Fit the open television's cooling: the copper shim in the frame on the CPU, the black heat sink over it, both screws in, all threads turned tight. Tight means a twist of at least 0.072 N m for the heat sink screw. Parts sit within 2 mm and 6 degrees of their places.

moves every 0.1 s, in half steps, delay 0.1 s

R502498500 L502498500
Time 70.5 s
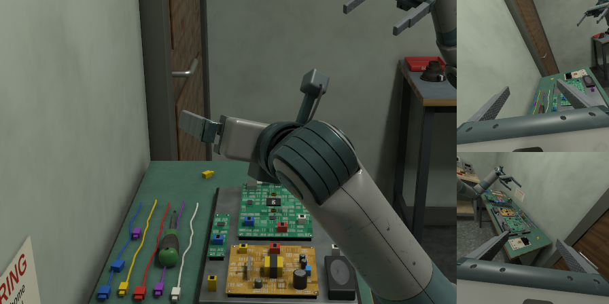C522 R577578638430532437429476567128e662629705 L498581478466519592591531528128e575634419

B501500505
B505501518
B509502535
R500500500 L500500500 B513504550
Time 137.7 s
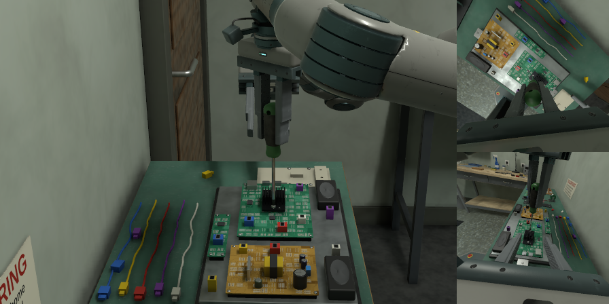C522 R516619567495547412400500506061e572631676 L517610535500600500438500579033e537548452

L500502500500656502500e485540504
L500502500500654500500
L500502500498654500500e486534507
L500502500500654500500
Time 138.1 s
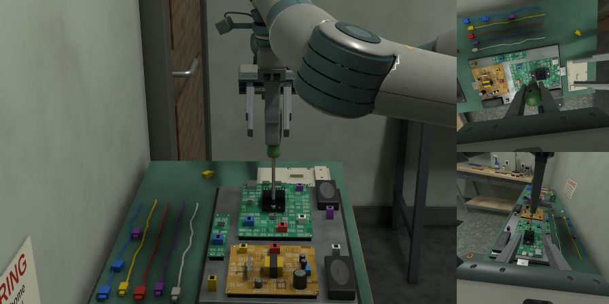C522 R516619567495547412400500506061e572631676 L517610535500600500518500598033e534554452

L502502500500656502500e488534505
L502500499500630502500
L500496498500586502500
L500492498500516502500e504486499
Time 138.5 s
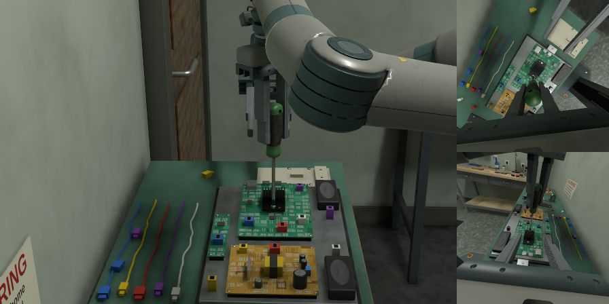C522 R516619567495547412400500506061e572631676 L517610535500600500582500557033e533558453

L499492498500446502500e513458497
L499492496500392502500e517446496
L501494496500360502500e517450496
L501498496500348502500
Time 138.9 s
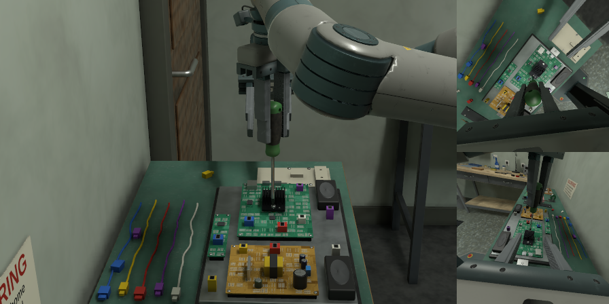C522 R516619567495547412400500506061e572631676 L516609535500600500564500577033e534554453

L501498496500342502500e513466497
L501498496502344500500e515464499
L503498497501352502500
L503498495500358502500
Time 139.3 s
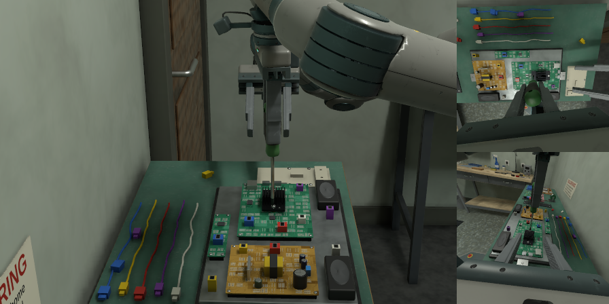C522 R516619567495547412400500506061e572631676 L516609535500600500483500599033e537548452

L505498497500356502500
L505498497500350500500
L504498499500344500500
L505498497500340500500e513466505
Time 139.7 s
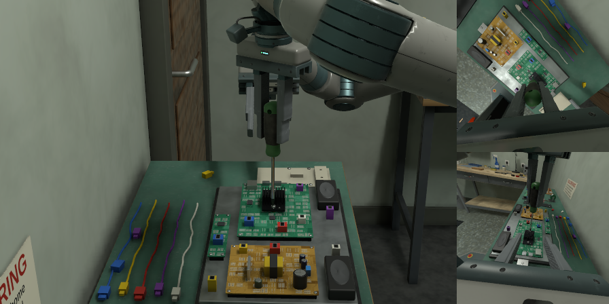C522 R516619567495547412400500506061e572631676 L517609534500600500417500556033e539543452

L504498499500340500500
L506498499500340500500e519456509
L504498499500340500500
L504496499500340500500e523452516
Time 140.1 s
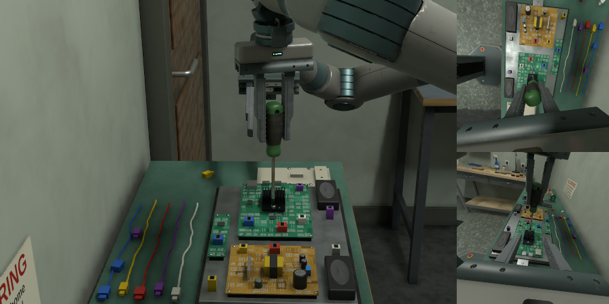C522 R516619567495547412400500506061e572631676 L517609534500600500404500471033e541537453

L504496501500340502500
L504496501500340502500e523448522
L503498503500340502500
L501498502500340500500e526446527
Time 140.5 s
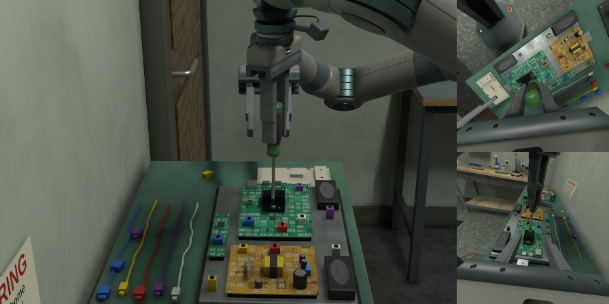C522 R516619567495547412400500506061e572631676 L517609534500600500463500407033e545529455

L501498502500340500500
L500498500500348500500
L502502500500388502500e519464525
L502506499
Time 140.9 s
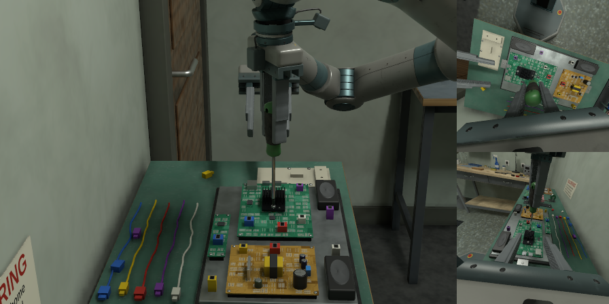C522 R516619567495547412400500506061e572631676 L517609535500600500546499411033e550520459

L502506499
L502506499500492500500
L500504498
hold
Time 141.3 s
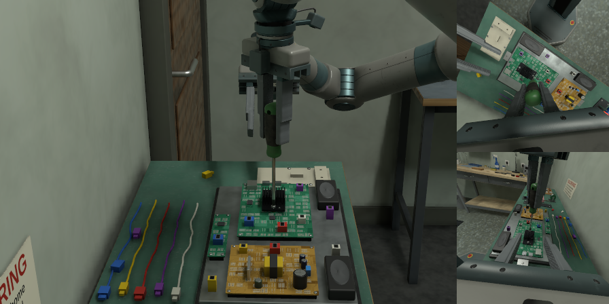C522 R516619567495547412400500506061e572631676 L517610535500600500562500421033e551517461

hold
L503502497500550500500
L503502495500600500500e478538480
L503502495500640500500
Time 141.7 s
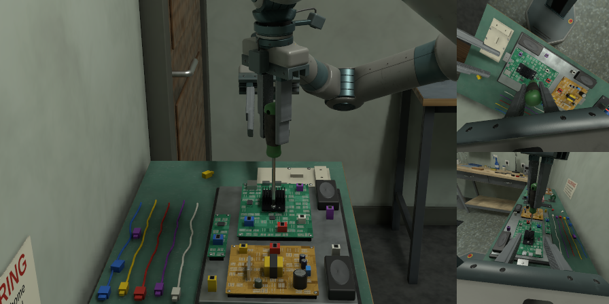C522 R516619567495547412400500506061e572631676 L517610535500600500553500415033e551518461

L501502494500656500500e467558474
L501502494498660500500
L501502494498662500500e468558480
L499502494498662500500
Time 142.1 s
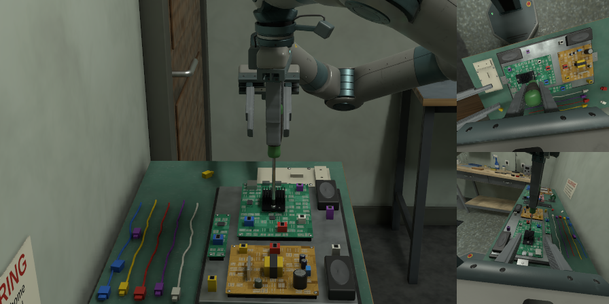C522 R516619567495547412400500506061e572631676 L517610535500600500472500404033e547526456

L499502494498662500500e473556485
L499502494498662500500
L499502496498662500500e476552490
L499504496498662500500
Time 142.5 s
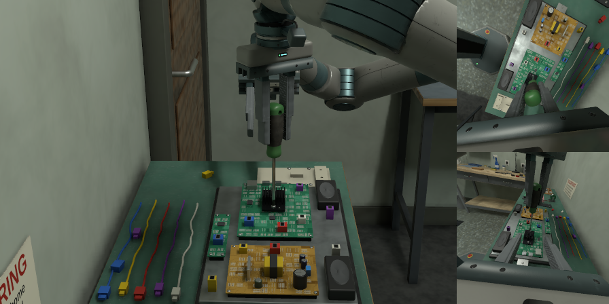C522 R516619567495547412400500506061e572631676 L517610534500600500408500461033e543535453

L499504498498662500500e476550496
L499504498498664500500e478548497
L499504498498664500500
L499504498498662500500e480548499
